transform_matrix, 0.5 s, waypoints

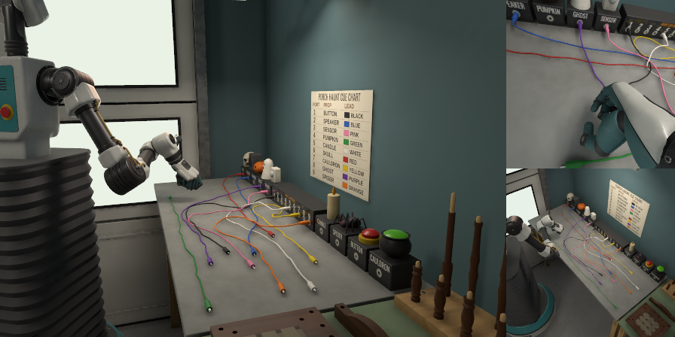R 374 -404 42, 31 25 -92, 7 -97 -24, 10, tips 17 29 106, 18 65 107, 6 44 74, -10 40 66, -22 39 60. Base. Camera -1051 -1019 419, 95 23 -19, 23 -97 -2
matrix: 0.949 0.067 0.309 0.374 -0.014 -0.967 0.253 -0.404 0.316 -0.245 -0.917 0.042; gripper: 0.010; thumb: 0.017 0.029 0.106; index: 0.018 0.065 0.107; middle: 0.006 0.044 0.074; ring: -0.010 0.040 0.066; little: -0.022 0.039 0.060
base: 0.000 0.000 0.000

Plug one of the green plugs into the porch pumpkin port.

matrix: 0.792 0.578 0.195 0.349 0.554 -0.816 0.166 -0.329 0.255 -0.023 -0.967 0.032; thumb: 0.017 0.029 0.107; index: 0.018 0.065 0.108; little: -0.021 0.039 0.059
